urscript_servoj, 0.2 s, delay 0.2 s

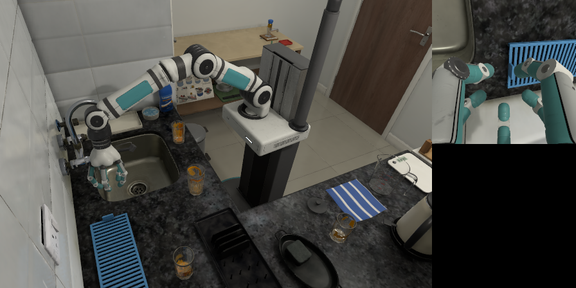R joints -3 49 63 18 64 -38, 759 102 987, 7 28 -96, 83 51 21, 53, tips 0 -35 147, 33 -10 147, 20 28 147, -20 28 147, -33 -10 147. Torso joints 675. Base. Camera 797 886 1804, -39 -64 -66, -87 49 5
servoj([-0.0448, 0.8510, 1.1054, 0.3130, 1.1214, -0.6576])
rq_move(169)
set_thumb([0.000, -0.035, 0.147])
set_index([0.033, -0.010, 0.147])
set_middle([0.020, 0.028, 0.147])
set_ring([-0.020, 0.028, 0.147])
set_little([-0.033, -0.010, 0.147])
set_torso([0.675])
set_base([0.000, 0.000, 0.0000])

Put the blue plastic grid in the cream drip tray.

servoj([-0.0484, 1.0447, 0.8396, 0.3430, 1.2269, -1.2517])
rq_move(168)
set_middle([0.021, 0.028, 0.147])
set_ring([-0.021, 0.028, 0.147])
set_little([-0.033, -0.011, 0.147])
set_base([0.000, 0.000, -0.0001])
